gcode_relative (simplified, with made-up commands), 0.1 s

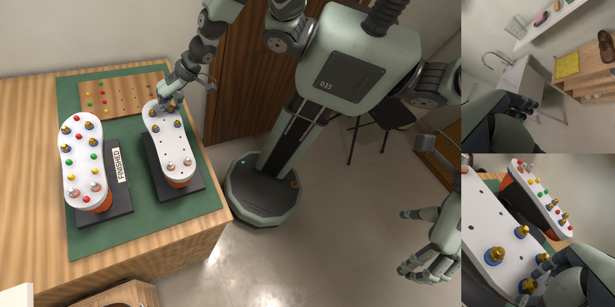R 341 -435 190, 0 1 -100, 70 -71 0, 15, tips 13 20 105, 13 58 106, 5 37 62, -8 34 55. L 545 136 380, 0 0 -100, -100 0 0, 81, tips 13 10 103, 18 -89 104, 3 -89 105, -11 -90 102. Base. Camera 750 -158 737, -53 -8 -84, -38 91 15

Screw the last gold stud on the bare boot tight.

T1 G91 G1 X0.0 Y0.0 Z0.0 A0.1 B0.1 C9.6 S14.5
